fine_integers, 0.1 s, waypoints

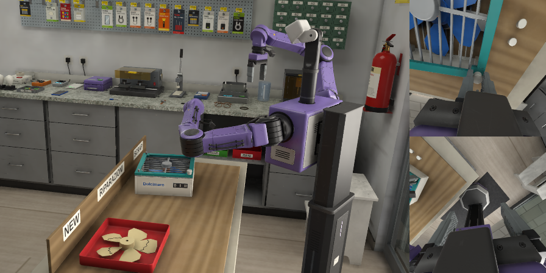R 408 -119 450, 0 0 -100, 0 -100 0, 94. L 494 231 129, 0 0 -100, 65 -76 0, 20. Base. Camera -708 1564 787, 62 -73 -31, -75 -66 5
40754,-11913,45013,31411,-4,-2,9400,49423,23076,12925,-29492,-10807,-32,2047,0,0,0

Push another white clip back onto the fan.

40691,-11895,45057,31419,-11,11,9400,49423,23076,11325,-29478,-10745,-23,47,1,-1,2
